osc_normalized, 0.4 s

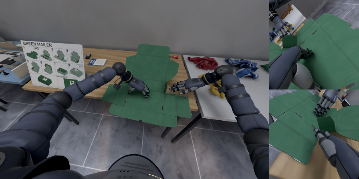R 562 -267 800, 0 0 -100, 10 99 0, 29, tips 56 104 74, 27 143 97, 5 154 102, -18 145 97, -39 122 87. L 520 44 794, 6 -3 -100, 9 100 -3, 96, tips 15 13 122, 21 -106 124, 4 -107 125, -12 -107 121, -28 -104 102. Base. Head 8 49. Camera 125 11 1301, 65 9 -75, 14 -99 0

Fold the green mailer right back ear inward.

[0.248, 0.247, 0.005, -0.006, -0.010, 0.016, 0.38, 0.000, 0.000, 0.000, 0.000, 0.000, 0.000, 0.000, 0.000, 0.000, 0.000, 0.000, 0.000, 0.000, 0.000, 0.000, 0.000, 0.000, 0.000, 0.000, 0.000, 0.000, -0.86, 0.000, 0.000, 0.000, 0.000, 0.000, 0.000, 0.003, 0.007, 0.000, 0.000, 0.000, 0.000, 0.000, 0.000, 0.000, 0.000, 0.000, 0.000, 0.000, 0.000]
